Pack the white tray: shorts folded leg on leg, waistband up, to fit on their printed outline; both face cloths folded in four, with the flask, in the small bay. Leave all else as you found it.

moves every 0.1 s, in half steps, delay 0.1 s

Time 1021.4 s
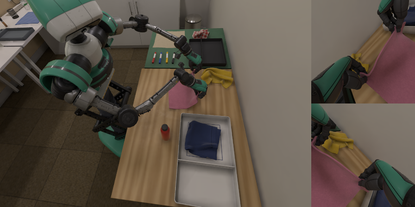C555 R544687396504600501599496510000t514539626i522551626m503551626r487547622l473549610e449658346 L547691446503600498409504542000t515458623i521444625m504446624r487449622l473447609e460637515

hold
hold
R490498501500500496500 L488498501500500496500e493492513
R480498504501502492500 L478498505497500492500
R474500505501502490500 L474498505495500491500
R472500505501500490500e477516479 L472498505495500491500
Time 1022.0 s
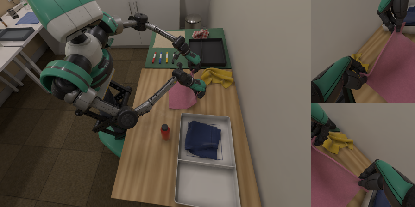C555 R541687396508600501599492509000t514539626i522551626m503551626r487547622l473549610e446661343 L544691447507600497409508542000t515458623i521444625m504446624r487449622l473447609e457636519

R472500505501500490500 L474498505497500490500
R474500505503500488500 L474500505497500490500
R474502503501500488500 L474500503495500491500
R472500503501500490500 L472498503495500491500
R472500503501500490500 L472500503495500491500
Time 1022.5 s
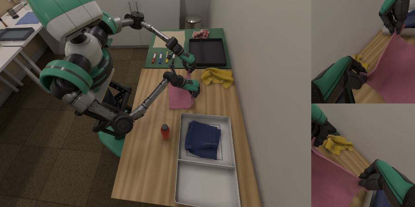C555 R535687397518598501598482509000t514539626i522551626m503551626r487547622l473549610e439666338 L537690448516598493411518541000t515458623i521444625m504446624r487449622l473447609e450635525

R470500504503500490500 L472500503495500489500
R470502504503500488500 L472502505495500489500
R468504504501500488500 L472504503495500489500
R468510502501500488500 L472506501495500489500
R466514504501500488500 L470510504495500489500
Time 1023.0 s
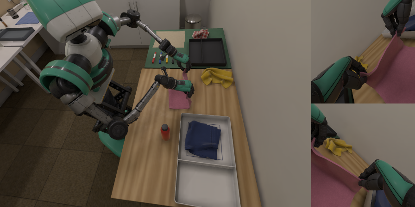C555 R528687398528596503596472509000t514539626i522551626m503551626r487547622l473549610e433669335 L531691449525596489413528540000t515458623i521444625m504446624r487449622l473447609e444635529

R466518502500500486500 L470514504495500489500
R466520502502500486500 L470516502495500489500
R466524502503500488500 L470518502494500487500
R466524504503500488500e462512484 L472520501492500487500
R468522502500500486500 L472520501493500489500
